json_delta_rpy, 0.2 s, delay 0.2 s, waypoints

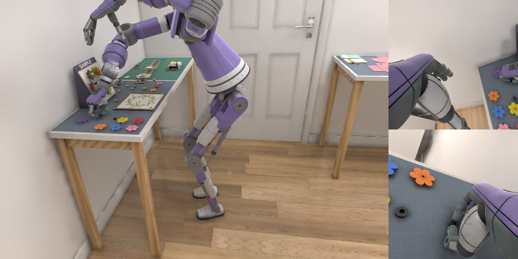R 534 150 803, 3 3 -100, 73 68 5, 3, tips 18 33 106, 18 59 108, 6 44 63, -10 42 56. L 399 325 1180, 0 0 -100, -100 0 0, 96, tips 15 12 123, 21 -106 124, 4 -106 125, -13 -107 122. Base. Camera 214 1371 1346, -9 -87 -48, -99 13 -5

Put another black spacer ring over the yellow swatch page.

{"right": {"position": {"x": 0.1, "y": -0.4, "z": 16.7}, "rotation": {"roll": 0.3, "pitch": -0.3, "yaw": -0.5}, "grip": 0.00, "thumb": {"thumb_x": -0.1, "thumb_y": 4.7, "thumb_z": -2.5}, "index": {"index_x": 1.2, "index_y": -6.9, "index_z": -3.5}, "middle": {"middle_x": 0.0, "middle_y": 0.4, "middle_z": -0.3}, "ring": {"ring_x": 0.0, "ring_y": -0.1, "ring_z": 0.0}}, "left": {"position": {"x": -0.7, "y": -0.5, "z": -0.7}}, "base": {"forward": -0.1, "left": -0.1, "turn_left": 0.0}}
